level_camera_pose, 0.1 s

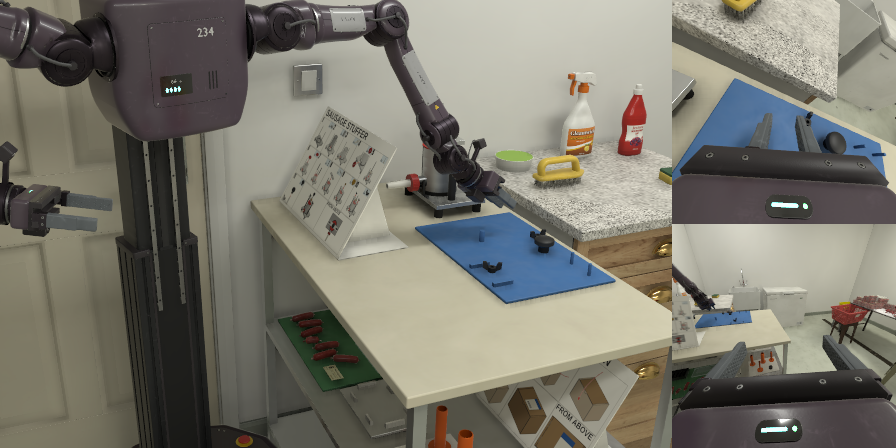R -386 485 1193, 99 14 5, 7 -12 -99, 110. L 431 733 1878, 74 63 25, 52 -30 -80, 33. Base. Camera 821, 0 39 92, 100 0 0
R403621548599514505507488401110 L608683720574563525552470420033 B500500500

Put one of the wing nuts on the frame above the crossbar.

R403621548599514505507489401110 L617685711565571526545490411033
